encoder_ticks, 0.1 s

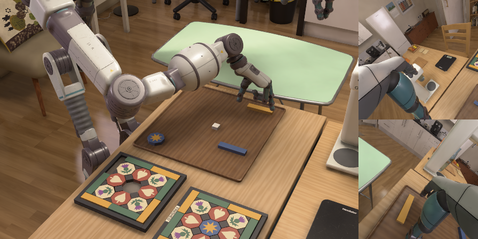R joints 82 -1 -86 94 23 -83 69, 583 336 57, 0 -1 -100, 92 39 0, 77, tips 21 -8 153, 21 123 155, 9 55 93. L joints 93 49 -31 106 58 -106 33, 740 326 499, 0 0 -100, -100 0 0, 119, tips 22 14 152, 30 -130 154, 6 -130 154. Torso joints 464. Camera 1594 -889 1135, -62 52 -59, 65 76 -1
2979,2038,1073,3119,2306,1103,2836,77,21,-8,153,21,123,155,9,55,93,3109,2600,1695,3250,2707,846,2428,119,22,14,152,30,-130,154,6,-130,154,464

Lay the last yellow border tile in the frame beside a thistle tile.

2978,2003,1068,3078,2297,1115,2840,77,21,-8,153,21,124,154,8,55,93,3110,2599,1695,3250,2707,846,2428,119,22,14,152,30,-130,154,6,-130,154,464
